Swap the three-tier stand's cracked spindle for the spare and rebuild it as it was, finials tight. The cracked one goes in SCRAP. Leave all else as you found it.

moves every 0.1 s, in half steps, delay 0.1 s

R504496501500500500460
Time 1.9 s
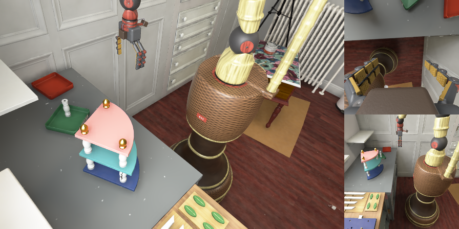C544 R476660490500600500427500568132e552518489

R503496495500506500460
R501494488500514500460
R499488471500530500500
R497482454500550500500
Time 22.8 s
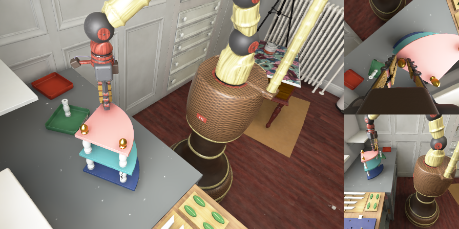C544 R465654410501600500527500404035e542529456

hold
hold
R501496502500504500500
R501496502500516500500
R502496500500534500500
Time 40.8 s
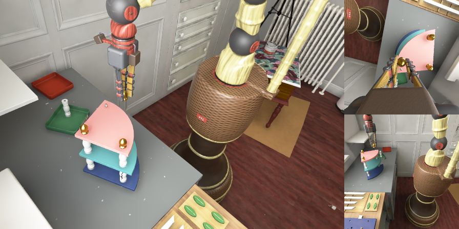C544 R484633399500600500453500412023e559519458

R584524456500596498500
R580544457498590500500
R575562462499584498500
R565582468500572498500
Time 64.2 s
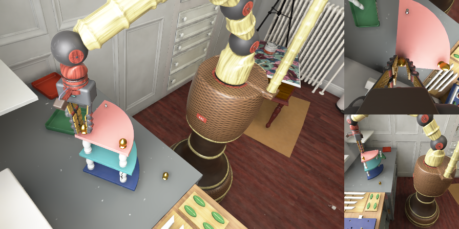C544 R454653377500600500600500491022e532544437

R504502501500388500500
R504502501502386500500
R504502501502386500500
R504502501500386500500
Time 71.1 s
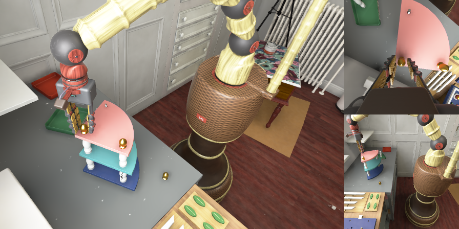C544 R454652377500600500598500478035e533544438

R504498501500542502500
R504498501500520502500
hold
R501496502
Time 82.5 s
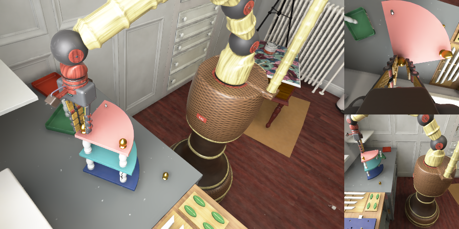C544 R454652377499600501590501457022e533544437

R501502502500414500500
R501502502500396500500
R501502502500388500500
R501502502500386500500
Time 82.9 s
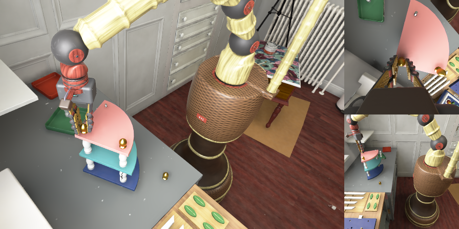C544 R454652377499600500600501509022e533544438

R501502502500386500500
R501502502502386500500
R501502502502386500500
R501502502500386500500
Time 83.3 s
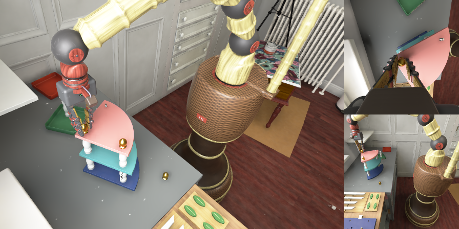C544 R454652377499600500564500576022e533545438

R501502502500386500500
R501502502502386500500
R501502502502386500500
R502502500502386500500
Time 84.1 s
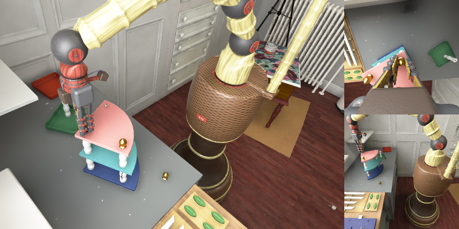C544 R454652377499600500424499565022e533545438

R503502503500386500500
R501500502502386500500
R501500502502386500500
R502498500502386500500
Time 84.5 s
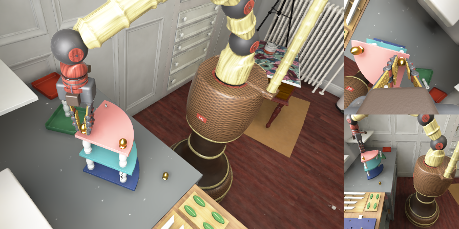C544 R454652377500600500400500492022e533545438

R504496501500386500500
R503494503500386500500
R501492502500386500500
R501490502500386500500
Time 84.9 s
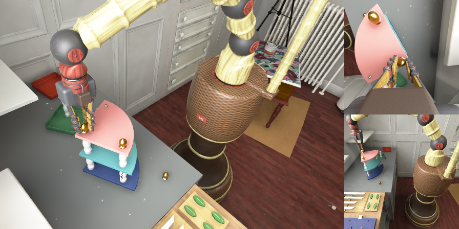C544 R454652377500600500435500424022e533545438

R502490500500388500500
R501490502500398500500
R501490502500412500500
R501492502500436500500
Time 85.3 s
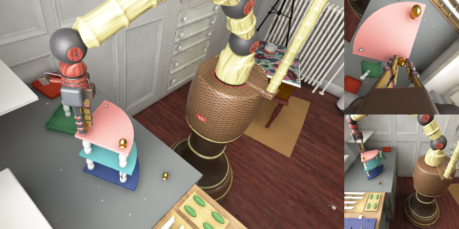C544 R453651377500600501505501400022e533544438

R502494500500458500500
R502496500500480500500
Re490500491
hold
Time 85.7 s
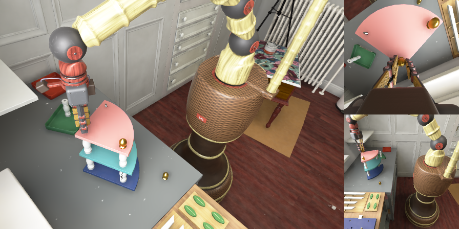C544 R453651377500600501538501407022e533544438

R503496503
hold
R503490503
R501480502
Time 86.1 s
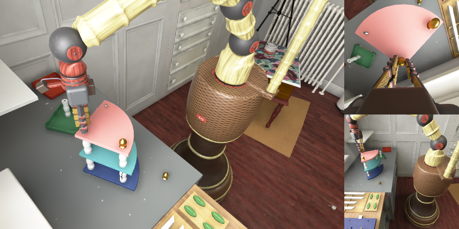C544 R454651377500600501538501407022e533543438

R501460502
R501436502
R503414503
R505404503500502500500
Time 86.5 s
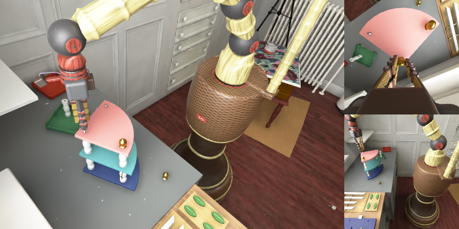C544 R453644377500600501538501407022e534541439

R515410506500514500500
R533426510500536500500
R554446517500562500500
R572464525500586500500
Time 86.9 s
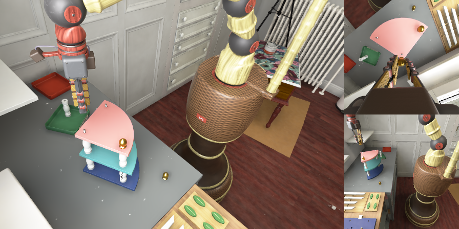C544 R456627378499600500528500404022e539535442

R582478528500600498500
R586488529500606498500
R586496529500606498500
R586498529500606498500
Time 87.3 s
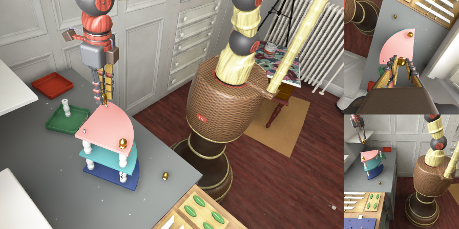C544 R471622383499600500464500407022e551524448

R586500529499606498500
R585500531499608498500
R583512530500606498500
R581526530500602498500
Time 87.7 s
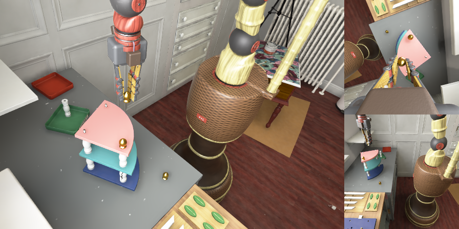C544 R488623388499600499411499455022e563517456

R574552526500592498500
R563578521499580498500
R547598517500562498500
R532606514500544498500
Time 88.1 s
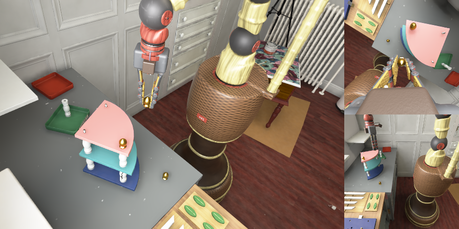C544 R503633393499600500402499517022e570514459

R524610510500530500500
R520614509498524500500
R520614509498522500500
R518614510498522500500
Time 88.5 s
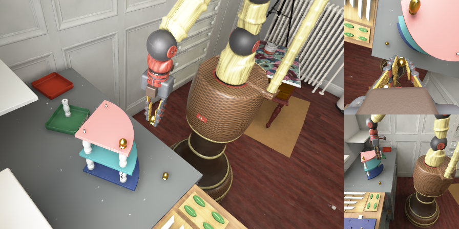C544 R509655395500600500409500542022e566519454

R516612510500522500500
R516614510500522500500
R519614509500522502500
R519614509498522501500
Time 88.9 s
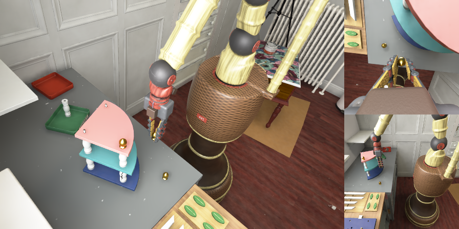C544 R512676396501600500416500554022e558528445

R517608508498518501500
R511600505498514500500
R507586504498510500500
R503568503
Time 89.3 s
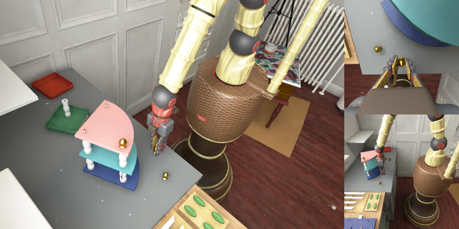C544 R516701397501600500425500566022e551540436

R501546502
R500528502
R500514502
hold
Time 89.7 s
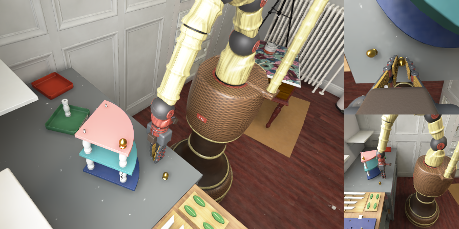C544 R516713397501600499426501568022e547548432

R500500502
Re490500483
hold
hold
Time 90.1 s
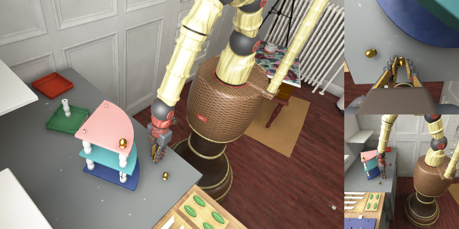C544 R516713398500600499426501568022e546548431

hold
R500500502500500500520
hold
hold
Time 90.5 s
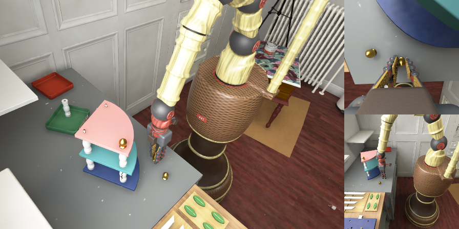C544 R516713398500600500427500568022e546548431

hold
hold
hold
hold
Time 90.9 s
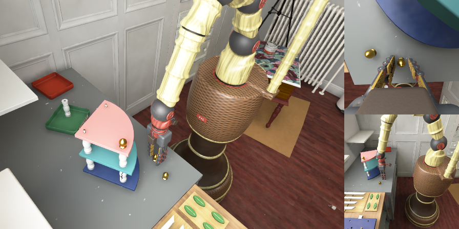C544 R516714397500600500426501568042e546549430

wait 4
R499498504
hold
hold
hold
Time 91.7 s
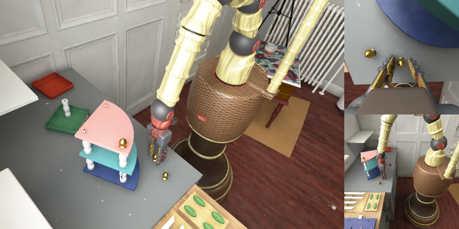C544 R516714398500600500426501568042e546549431

R500486502
R500474502
R500452502
R501432502500502500500
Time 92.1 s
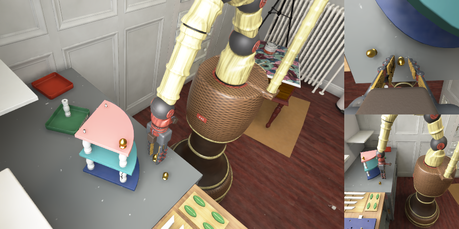C544 R516711398500600500426501568042e546547431

R497408497500512500500
R492394492500526500500
R485390486500542500500
R480388481500552498500
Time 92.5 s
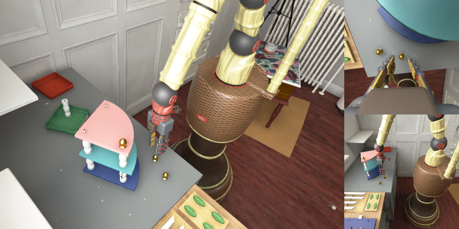C544 R515693396500600499435500576042e553536438

R478390480500558498500
R476390478500560498500
R478390480502560499500
R478388480502560499500
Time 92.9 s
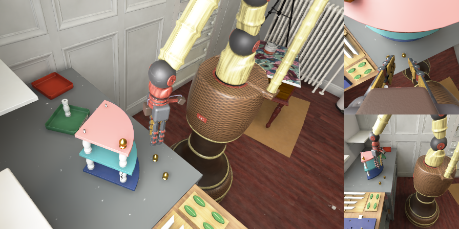C544 R511672392500600499469501595042e559526445

R478390478500564500500
R477396476500570500500
R472406471500580500500
R467418467500590498500
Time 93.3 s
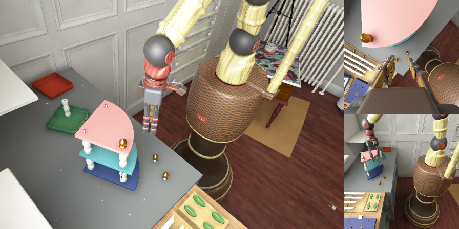C544 R506651387500600500515500599042e564520450

R463438464500600498500
R462454462500606498500
R462474462500610500500
R460486462500610500500
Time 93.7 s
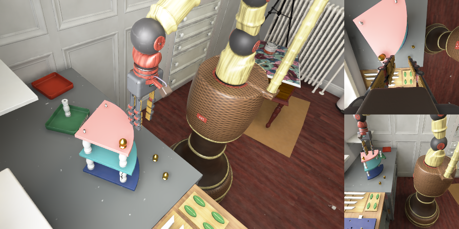C544 R499639379500600500575499566042e563520449

R462494462500610500500
R462496462500606502500
R467496467500596502500
R472496473500584502500
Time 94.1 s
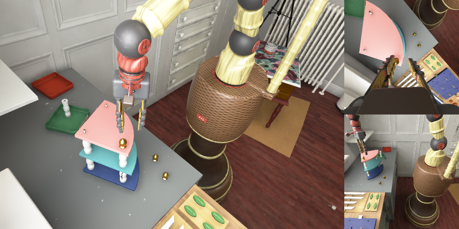C544 R491639371500600501600500498042e557525443

R476500478498568500500
R483506484498550500500
R489512493500528500500
R496512499500512502500
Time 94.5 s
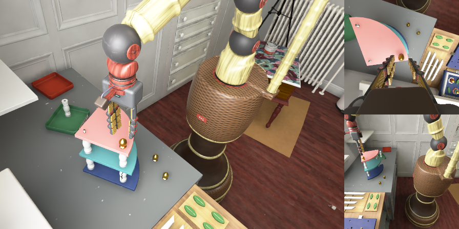C544 R486640366501600500590500456042e553529438

hold
hold
R500496502
hold
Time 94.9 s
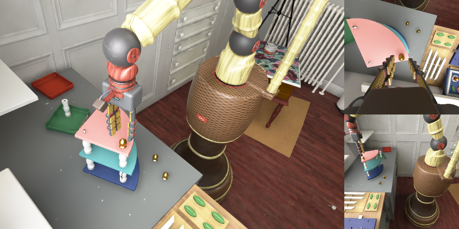C544 R486641366500600500589500454042e552530438

hold
hold
hold
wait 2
R501496504
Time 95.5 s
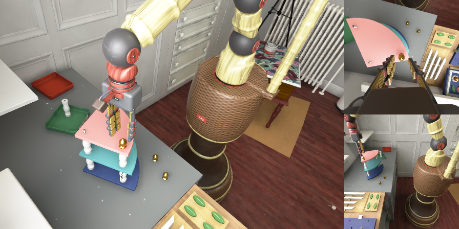C544 R486642366500600500589500454042e552530438

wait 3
R501504504
R501514504
R501528504
R499538504
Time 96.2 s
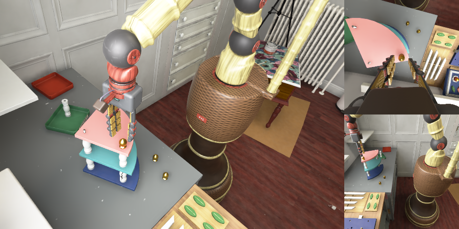C544 R486643366500600500589500454042e552530437

R499540504
R501534504
R501522502
R501512502
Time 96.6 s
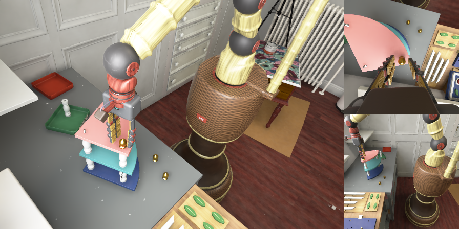C544 R486651366500600500589500454042e550533436

R501504502
hold
hold
R499496504
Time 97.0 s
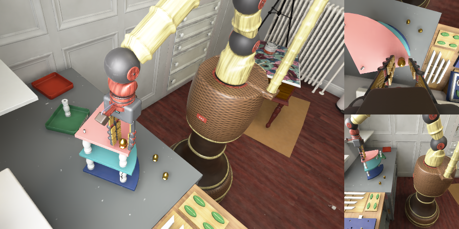C544 R486653366500600500589500454042e550533435

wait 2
R500496502500500500460
R501496502500500500460
R501496502500500500460
hold
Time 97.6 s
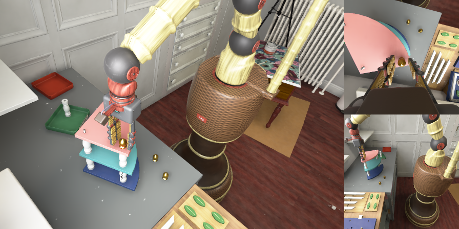C544 R486653366500600500589500454042e550533435

R499498504498500500463
hold
R499498504
hold
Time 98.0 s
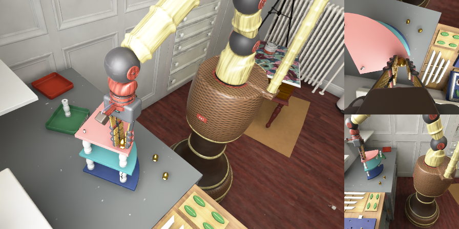C544 R486653366500600500589500454023e550533435

hold
hold
hold
hold
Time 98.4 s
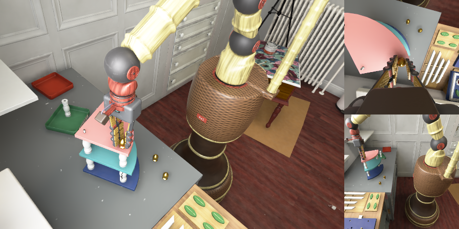C544 R486653366500600500589500454022e550533435

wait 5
R499502504
R497508505500498500500
R497508505500490500500
R497510505500478500500
R497510505500458500500
R497510505500442500500
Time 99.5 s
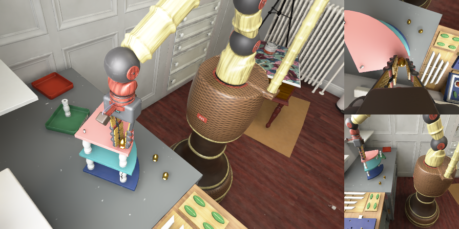C544 R486653366500600500591500459022e550534435

R497508505501432502500
R499508506501432502500
R499506504500440502500
R499504504500450500500
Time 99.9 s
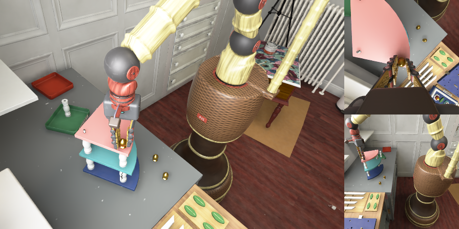C544 R486653366500600500600500500022e550534435

R499504504500464500500
R499502504500478500500
R499502504500490500500
hold
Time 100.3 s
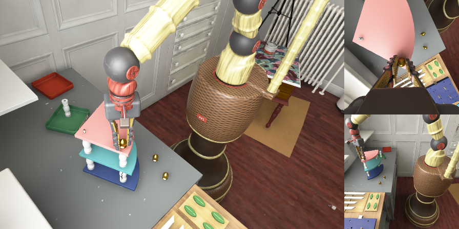C544 R486653366500600500596500526022e550534435

hold
R499502504500484502500
R499502504500464502500
R499502504500434502500
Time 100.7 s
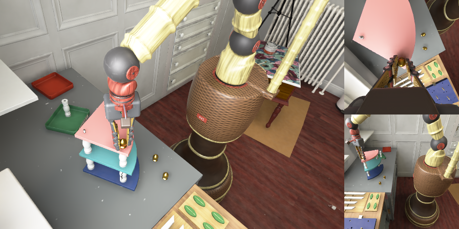C544 R486653366500600500596500528022e550534435

R499502504500408502500
R499502504500390502500
R499502504500384502500
R501502504500382502500
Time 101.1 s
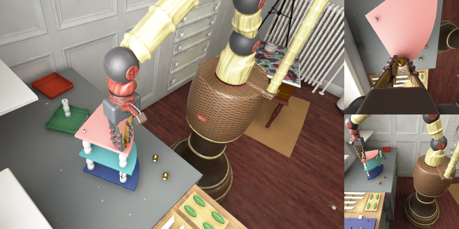C544 R486653366500600500564500577022e550534435

R501502504500382502500
R501502504500382502500
R501502504500380500500
R501502504500380500500
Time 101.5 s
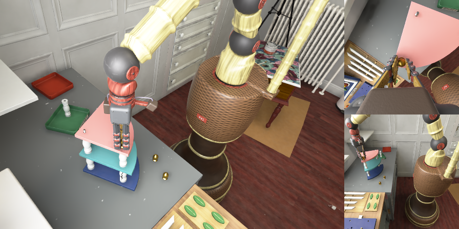C544 R486653366500600500489500599022e550534435

R501502504500382500500
R501502506500382500500
R501502506500382500500
R501502506500380500500
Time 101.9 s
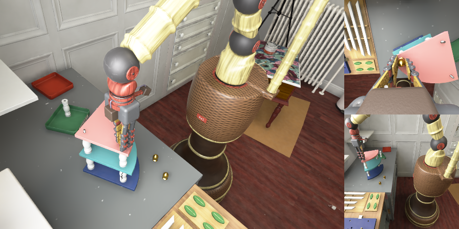C544 R486653366500600500420500560022e550534435

R501502506500380500500
R501502506500382502500
R501502506500382502500
R501502506500382502500
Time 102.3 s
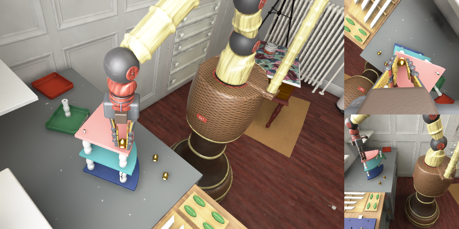C544 R486653366500600500401500483022e550534435

R499502506500380500500
R499502506500380500500
R501502506500382502500
R499502506500382502500
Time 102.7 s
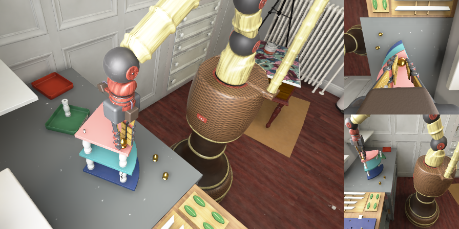C544 R486653366500600500445500417022e550534435

R499502506500384502500
R499502506500392502500
R499502506500404502500
R499502506500428500500
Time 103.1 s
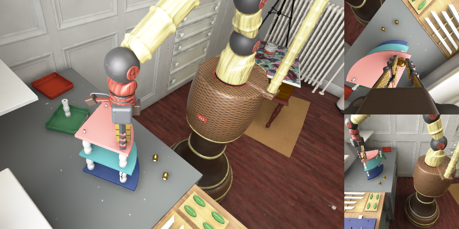C544 R486653366500600500519500402022e550534435

R499502506500454500500
R499502506500478500500
hold
hold
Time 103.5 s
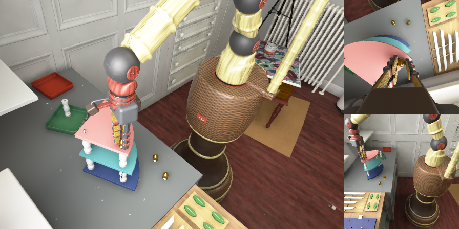C544 R486653366500600500553500415022e550534435

R499502506500500500512
hold
hold
hold
hold
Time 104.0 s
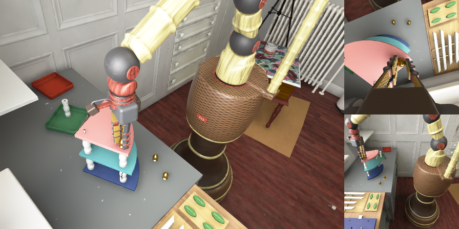C544 R486653366500600500553500415024e550534435

hold
hold
hold
R500496502500502500500
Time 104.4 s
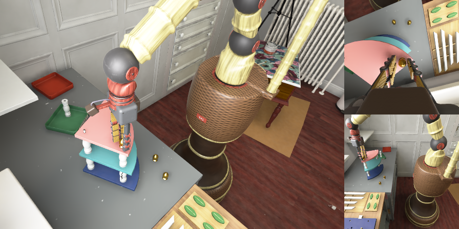C544 R486653367500600500553500415034e550534436

R500496502500514500500
R500496502500532500500
R501496502500562500500
R501496504500586500500
